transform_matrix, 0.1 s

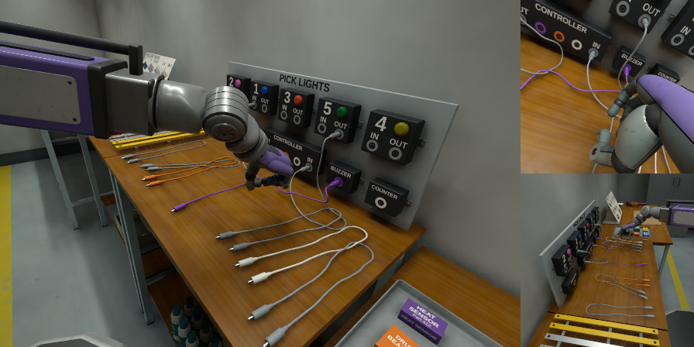R 593 -270 92, 8 21 -97, 98 -22 4, 6, tips 18 30 104, 18 66 105, 6 36 87, -9 31 79, -18 32 70. Base. Camera 232 -633 390, 61 65 -46, 75 -66 6
matrix: 0.203 0.976 0.084 0.593 0.954 -0.216 0.208 -0.270 0.222 0.038 -0.974 0.092; gripper: 0.006; thumb: 0.018 0.030 0.104; index: 0.018 0.066 0.105; middle: 0.006 0.036 0.087; ring: -0.009 0.031 0.079; little: -0.018 0.032 0.070
base: 0.000 0.000 0.000

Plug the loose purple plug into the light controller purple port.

matrix: -0.073 0.997 -0.012 0.578 0.980 0.074 0.184 -0.253 0.184 0.001 -0.983 0.079; middle: 0.006 0.036 0.086; ring: -0.009 0.031 0.078; little: -0.018 0.033 0.070
